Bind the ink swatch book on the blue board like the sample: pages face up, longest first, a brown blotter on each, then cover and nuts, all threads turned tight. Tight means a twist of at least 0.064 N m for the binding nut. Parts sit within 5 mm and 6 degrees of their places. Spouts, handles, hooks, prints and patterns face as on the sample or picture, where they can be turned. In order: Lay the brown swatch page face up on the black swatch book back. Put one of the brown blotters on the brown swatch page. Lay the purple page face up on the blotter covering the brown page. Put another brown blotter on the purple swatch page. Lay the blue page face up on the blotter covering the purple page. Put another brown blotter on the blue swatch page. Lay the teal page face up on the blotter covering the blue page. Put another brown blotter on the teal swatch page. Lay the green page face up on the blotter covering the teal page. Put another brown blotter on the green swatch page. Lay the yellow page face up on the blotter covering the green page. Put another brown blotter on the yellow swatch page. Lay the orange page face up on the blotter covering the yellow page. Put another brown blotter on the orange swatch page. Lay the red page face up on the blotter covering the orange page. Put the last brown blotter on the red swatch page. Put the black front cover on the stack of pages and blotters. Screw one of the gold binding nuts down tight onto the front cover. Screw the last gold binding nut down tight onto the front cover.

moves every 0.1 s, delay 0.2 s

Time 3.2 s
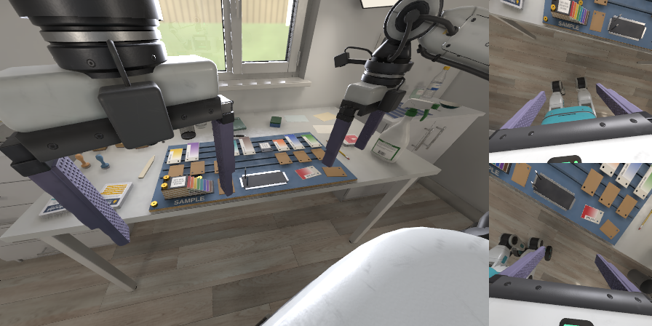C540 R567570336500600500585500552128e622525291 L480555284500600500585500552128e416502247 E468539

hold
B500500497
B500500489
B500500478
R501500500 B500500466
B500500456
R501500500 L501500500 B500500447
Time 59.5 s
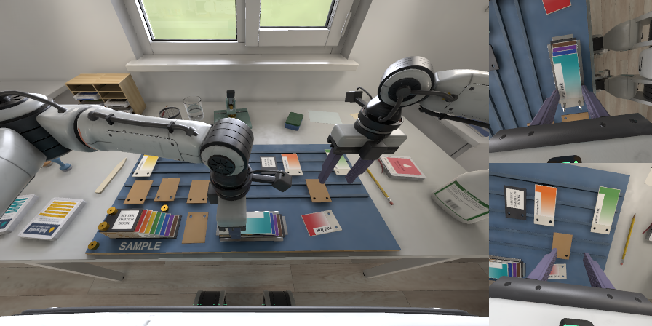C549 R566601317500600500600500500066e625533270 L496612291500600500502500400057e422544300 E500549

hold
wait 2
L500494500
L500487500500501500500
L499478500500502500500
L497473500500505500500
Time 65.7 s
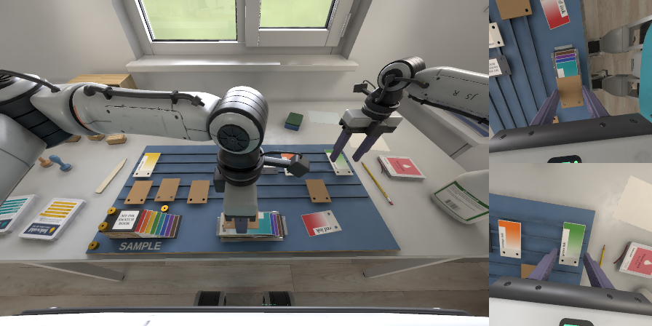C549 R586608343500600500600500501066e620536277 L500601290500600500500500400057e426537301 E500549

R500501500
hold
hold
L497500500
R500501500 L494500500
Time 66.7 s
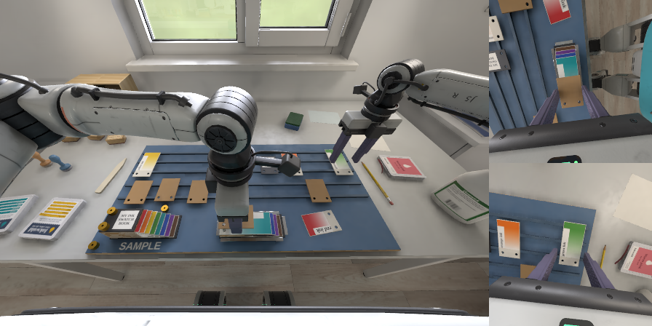C549 R586609343500600500600500501066e620537276 L497602291500600500501500400057e423538301 E500549

R500511500 L500516500
R500509500 L500517500
R500507500500500500488 L500516500500500500510
R500504500 L500510500500500500509
R500502500
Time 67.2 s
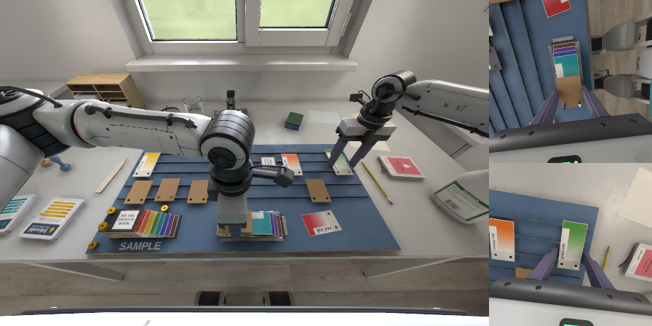C549 R586615343500600500600500501066e620539276 L496610291499600499501499400057e422542300 E500549

hold
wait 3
R500500500500500500496
hold
hold
hold
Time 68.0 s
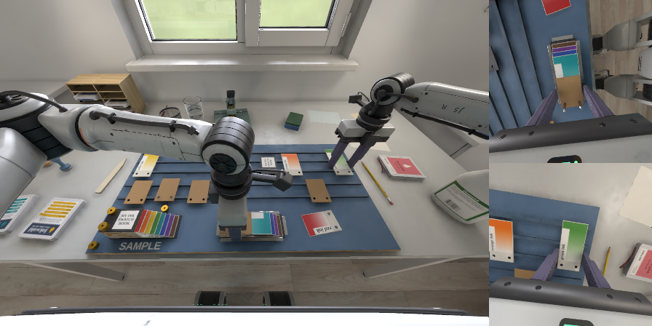C549 R586616343500600500600500501057e620539277 L496611291499600500501500400066e422544300 E500549

hold
R500493500 L500493500
R499484500500501500500 L500485500
R496471498500502500500 L496478501500498500500
R491465494500505500500 L490476504500493500500
R478474486499512500500 L476484509500483500500
R464488478499519500500 L460494516500473500500e458494484
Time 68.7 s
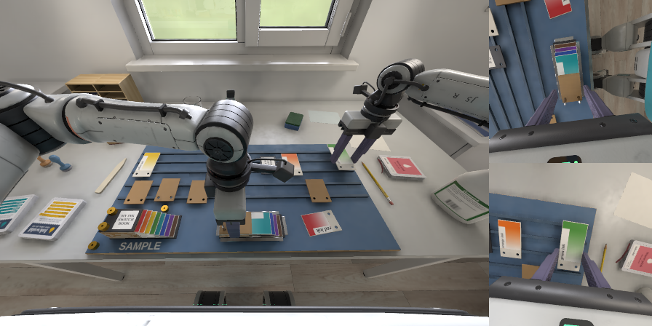C549 R585607342500600500600500499057e620537276 L495604291500600500504500400066e421541300 E500549

R451496471500525500500e495494505 L447499521500464500500
R445499466500528500500e492492508 L440500523500459500500
R443500465499530501500e488492512 L438500523500457500500
R442501465499531501500 L437501524500457501500
R442500465499531501500 L437500525500457501500
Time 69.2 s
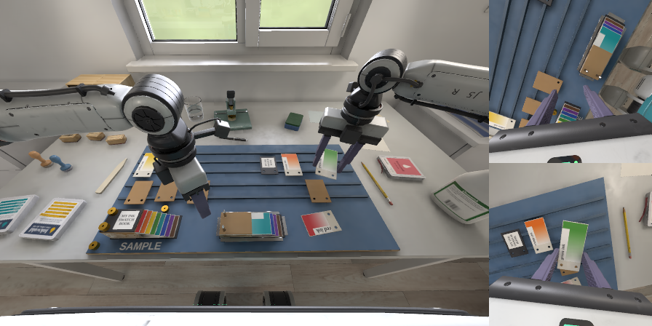C549 R561602328501600501591499458057e619533278 L469602301501600500561499421066e398538290 E500549

R442500465500531501500 L438500523500458501500
R442500465500531501500e466491523 L445500521500462501500
R442500465500531501500e458489524 L454500518500468501500
R442500465499531501500e454490523 L470500512501479501500
R443500466499530501500 L485500506501490501500
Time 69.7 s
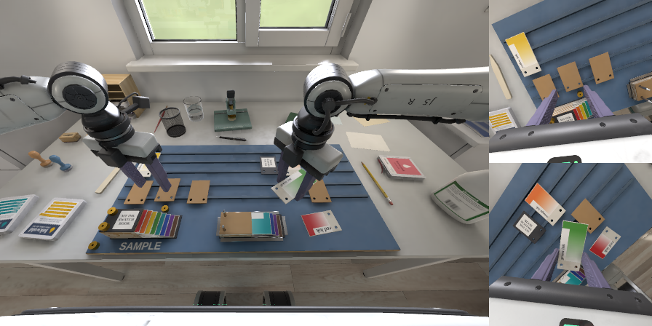C549 R530601308501600501552500415057e604529289 L437601313500600499599499486066e378539270 E500549

R449501469500527501500 L495500502500497500500
R457500474500523501500 L499500501500499500500
R472499483500516501500
R486500492500508501500
R495500498500503501500
